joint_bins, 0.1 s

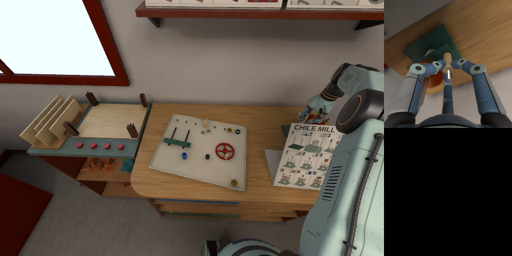R joints 30 52 52 6 69 -65, 588 -322 144, 5 3 -100, 83 56 6, 15, tips 0 -14 146, 13 8 146, -15 9 146. Torso joints 304. Base. Camera 47 214 701, 63 3 -77, 5 -100 0

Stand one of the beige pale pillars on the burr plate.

128 129 127 128 128 128 1 128 128 128 128 128 128 128 128 128 128 128 128 128
